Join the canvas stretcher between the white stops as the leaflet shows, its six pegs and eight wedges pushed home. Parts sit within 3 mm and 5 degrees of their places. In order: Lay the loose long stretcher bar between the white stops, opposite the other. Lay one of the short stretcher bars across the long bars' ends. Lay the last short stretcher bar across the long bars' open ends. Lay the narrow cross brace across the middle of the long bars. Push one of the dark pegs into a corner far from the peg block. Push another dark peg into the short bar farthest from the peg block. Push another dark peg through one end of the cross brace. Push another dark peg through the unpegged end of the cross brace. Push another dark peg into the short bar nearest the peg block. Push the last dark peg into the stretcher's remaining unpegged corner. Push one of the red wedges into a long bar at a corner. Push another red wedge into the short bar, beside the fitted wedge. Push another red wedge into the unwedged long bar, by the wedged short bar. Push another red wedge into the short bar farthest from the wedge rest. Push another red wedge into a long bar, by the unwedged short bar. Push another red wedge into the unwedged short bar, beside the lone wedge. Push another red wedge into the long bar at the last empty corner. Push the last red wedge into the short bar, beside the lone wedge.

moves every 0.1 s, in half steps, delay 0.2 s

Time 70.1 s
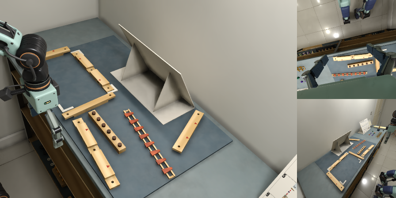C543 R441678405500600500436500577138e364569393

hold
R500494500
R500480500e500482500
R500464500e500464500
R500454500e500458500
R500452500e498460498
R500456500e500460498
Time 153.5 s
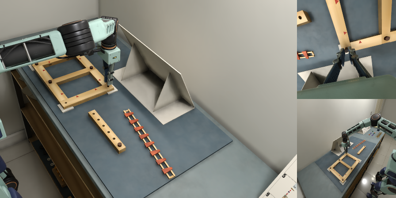C543 R476725525500600500439500579015e460622445

R500512500
R500512500
R500510500
R500510500
R500508500
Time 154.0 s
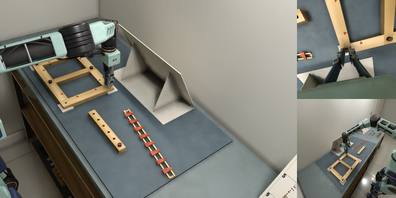C543 R476728525500600500439500579015e460624445

hold
hold
R500502500500500500513
hold
hold
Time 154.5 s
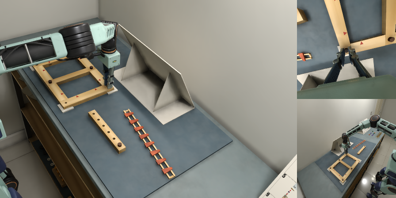C543 R476729525500600500439500579015e460624446

hold
hold
hold
R500482498
R503464490
R510462461
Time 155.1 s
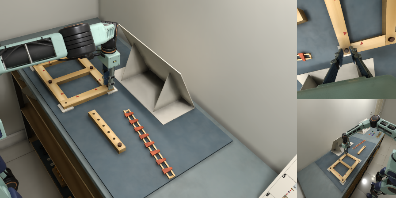C543 R476730525500600500439500579028e460624446

R517474430
R522486403
R524496387
R527500380
R527500378
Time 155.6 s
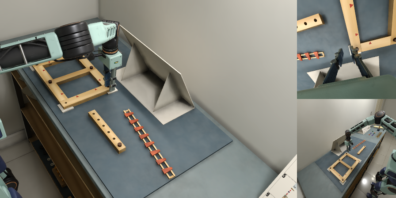C543 R479722511501600500439500579028e461616432

R525500379
R527500380
R528500382e478494408
R527500380
R526500383
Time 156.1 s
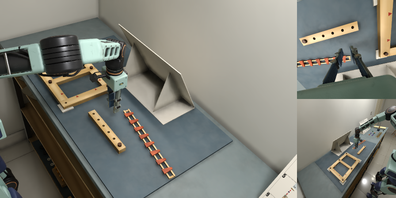C543 R488722475501600501439500579028e456610400

R524500387
R520502403
R518504420
R513510448500500500500
R507516471
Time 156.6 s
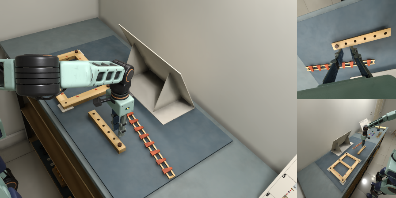C543 R494722445500600501439500579028e448610381

R503512488
hold
hold
R500512502
R500524502
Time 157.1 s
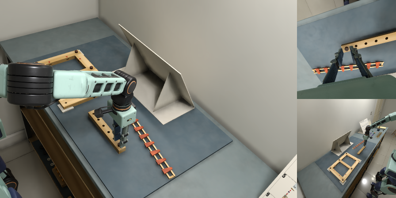C543 R496725439500600501439500579028e447611379

R500522500
R500512498
R500504500
hold
hold
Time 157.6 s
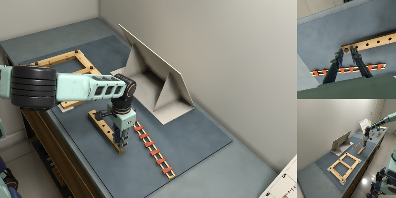C543 R496729439500600501439500579028e449613379

R500500500
R500500500500500500482
hold
hold
hold
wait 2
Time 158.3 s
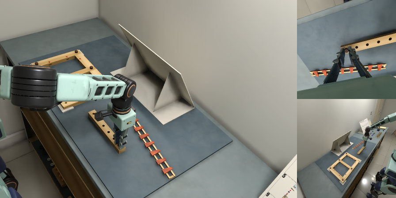C543 R496729439500600501439500579015e449613379

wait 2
R500482500
R498462502
R485448512
R467448526
R443466550
R421488571e503476530
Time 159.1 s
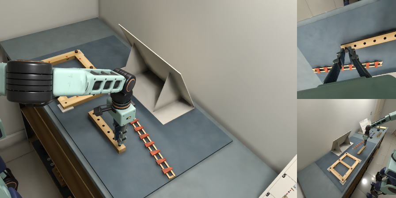C543 R495722440501600501439500579015e446608379

R410500580
R406502582
R408500582
R406500582
R406498582
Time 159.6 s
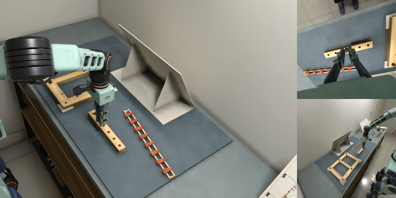C543 R473717459501600500439501579015e447600389

R406500580e517494569
R408500580
R414502576
R425508566
R441518553
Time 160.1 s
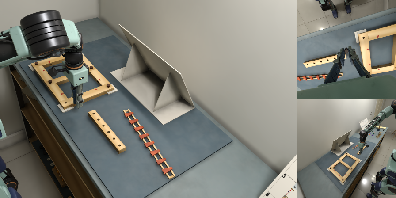C543 R447717481501600500439500579015e451596409

R465526530
R485528512
R496518502
hold
hold
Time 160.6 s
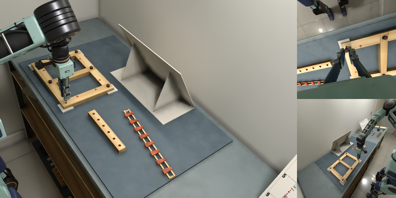C543 R433723492500600500439500579015e454599426

hold
R500504498
R500508498
R500512500
R500512500
R500510500
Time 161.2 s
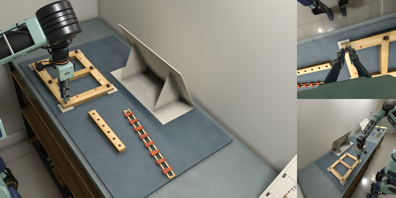C543 R433724492500600500439500579015e454600426

R500510500
R500512500
R500512500
R500510500
R500510502
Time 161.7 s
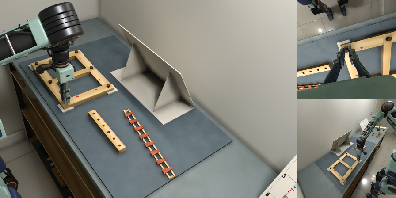C543 R433727492500600500439500579015e455602427

R500508502
R500504500
hold
hold
R500502500500500500513
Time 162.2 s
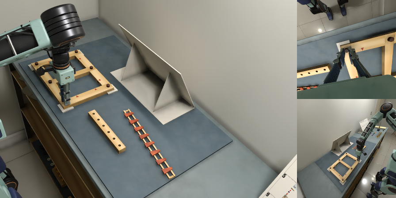C543 R433729492500600501439500579015e456603428

hold
hold
hold
hold
hold
R502486500e500498486
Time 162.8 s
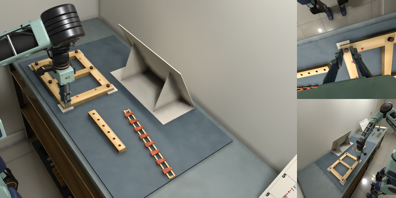C543 R433730492500600501439500579028e456603428

R508470497e493486477
R531464491500502500500
R557470486
R584484479500504500500
R602496473500506500500
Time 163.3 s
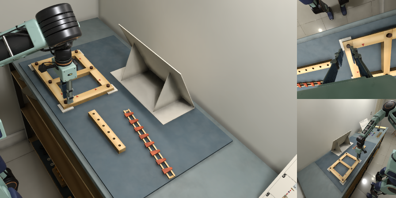C543 R440723491500600501440500580028e454600421

R609500470500506500500
R607500470500506500500
R609500470500506500500
R609500470500506498500
R609500470500506498500e512534479
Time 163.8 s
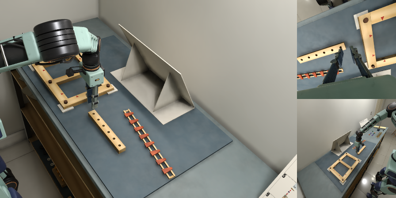C543 R466722484499600501444499583028e455603411

R610500472500506498500
R606502473500506498500
R598504475500504498500
R576516480500504498500
R553530486
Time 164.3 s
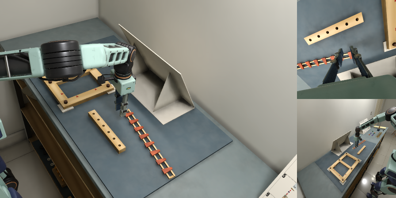C543 R496722476499600501449499586028e459613406

R529534493
R512528499
R500516502
hold
R500500500
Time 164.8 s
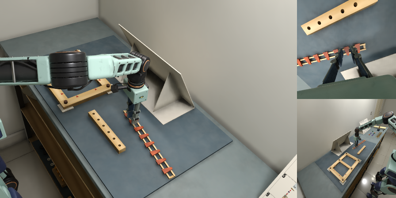C543 R506729474499600501450499587028e462621407

hold
R500502500
R500506500
R500512500500502500500
R500514500
R500512500
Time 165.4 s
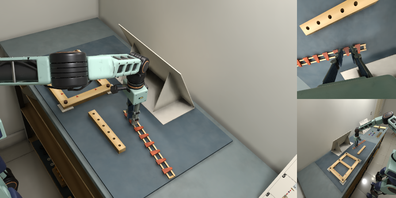C543 R506731474500600501450499587028e462622407

R500508500
hold
hold
R500500500500500500490
hold
hold
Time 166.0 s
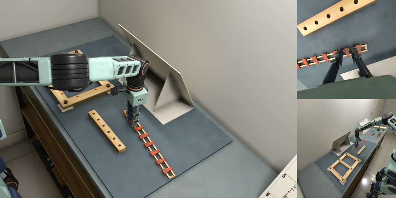C543 R506732474500600501451499587028e462623408

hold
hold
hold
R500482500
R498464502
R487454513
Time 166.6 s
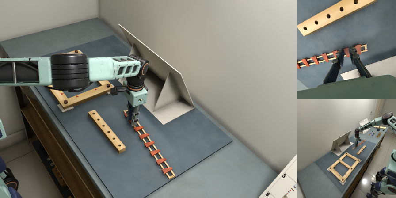C543 R506731474500600501451499587020e462622407

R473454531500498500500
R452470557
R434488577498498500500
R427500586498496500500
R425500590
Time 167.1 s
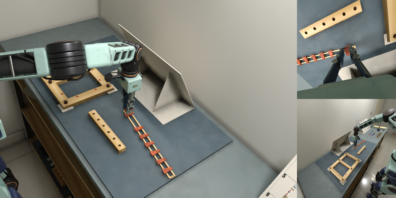C543 R498722483500600501450499586021e460616410

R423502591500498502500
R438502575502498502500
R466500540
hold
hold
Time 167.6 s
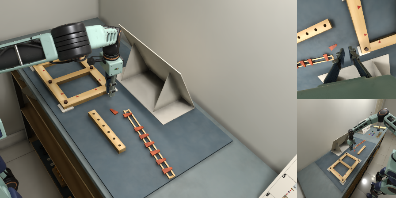C543 R479722505500600500447500585018e460614427

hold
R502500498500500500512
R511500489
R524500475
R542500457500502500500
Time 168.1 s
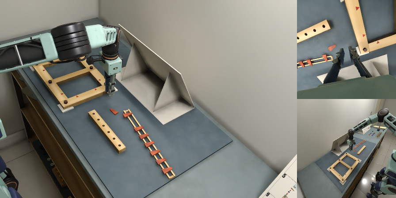C543 R479722505500600501447499585024e460614427

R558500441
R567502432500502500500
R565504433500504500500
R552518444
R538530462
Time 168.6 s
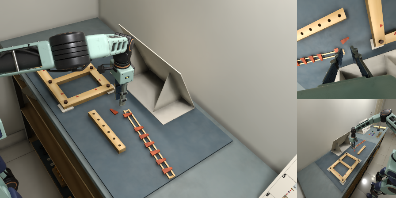C543 R495722489500600501450499586030e461616416

R520534482
R507528493
R500516500
R500506500
hold
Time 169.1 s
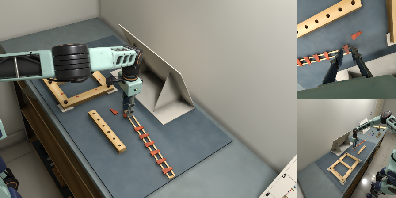C543 R501729484500600501450499586030e462620414

hold
R500484500
R504468496
R514464476
R525468453
R535480434
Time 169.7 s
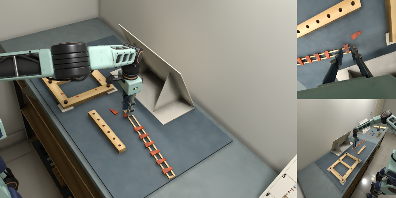C543 R501725483500600501450499586030e461618412

R540498425
R536518438
R526534457
R514534480
R505528493
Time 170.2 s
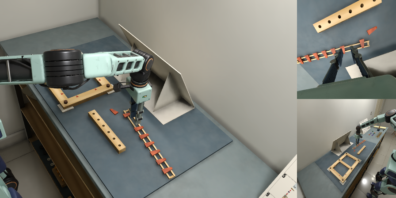C543 R511724466500600501450499586030e460620402

R502516498
hold
hold
hold
R498506500
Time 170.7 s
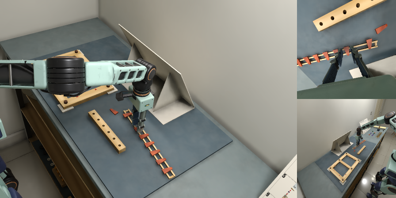C543 R512729464500600501450499586030e461622402

R498514502500502498500
R498516502
R500512500500500500500
hold
hold
hold
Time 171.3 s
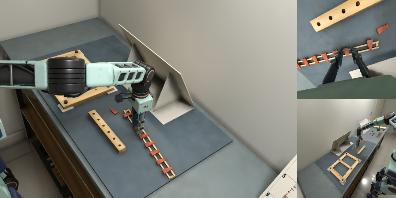C543 R512732464501600501450500587030e461623403

R500500500500500500488
hold
hold
hold
hold
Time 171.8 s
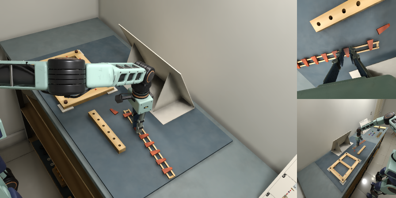C543 R512732464501600501450500587020e461623403

hold
R500482500
R498464502
R487454513
R473454531
R454470557500498500500
R438488577500496500500
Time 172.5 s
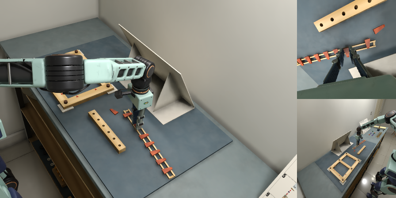C543 R511726465501600501450500587020e460619402

R431500588498496500500
R429500590500496500500
R427500590500496502500
R427500590500496502500
R425500592500496502500
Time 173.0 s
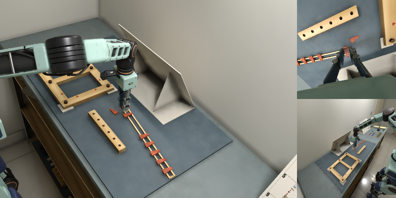C543 R494722486501600501448500585020e460613413

R425500590502496500500
R427500590502496500500
R427500590500496502500
R427502590500496502500
R427502590502496500500
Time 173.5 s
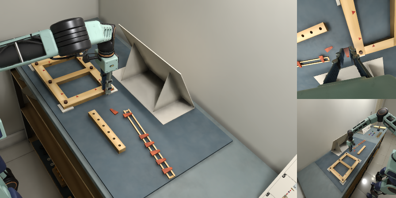C543 R473722511501600501445500583020e459612432

R425500592502496500500
R427500590500496500500
R427500588500496500500
R427500588502496500500
R427500590502496500500
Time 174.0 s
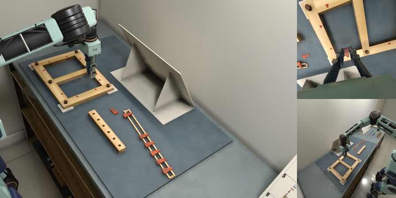C543 R451722538500600500441500581020e453617460

R429500590502496500500
R433502586502496500500
R438508575
R457526553502498500500
R475544531
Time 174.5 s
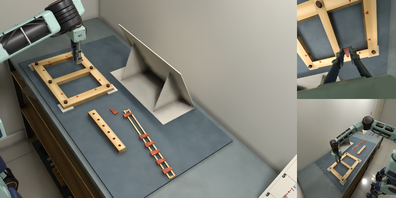C543 R431723562500600500438500579020e441624481

R489544513
R498534504
R500516500
hold
R500500498
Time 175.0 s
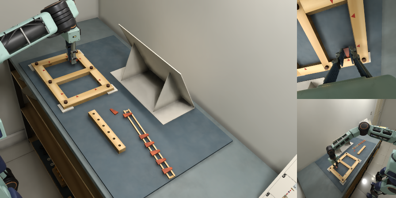C543 R426732568500600501438500578020e438630486

hold
hold
R502502500
R502504500
hold
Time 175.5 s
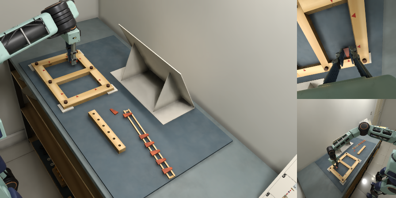C543 R426732568500600501438499578020e438630486

R504500504
R507500505
R504500504
R502500502
hold
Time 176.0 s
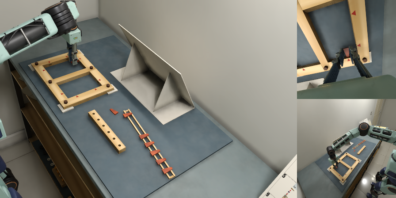C543 R427733568500600501438499578020e438631486

hold
R504500502
R509500505500498500500
R509500505
R507500505
R507498505
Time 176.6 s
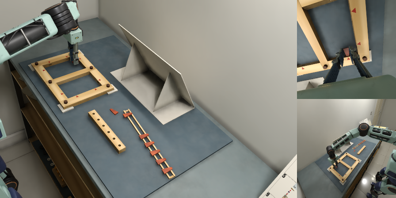C543 R428733569500600501437499578020e438632487

R507500505
R504500504500500498500
R502500502502500496500
R500500502505500491500
R502502500509500489500
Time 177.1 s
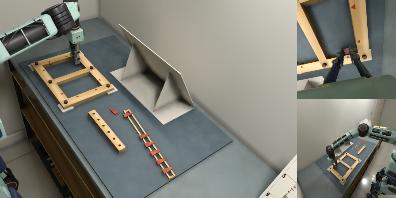C543 R430733570501600501437500578020e437632487

R502502500507500491500
hold
R502500502
hold
hold
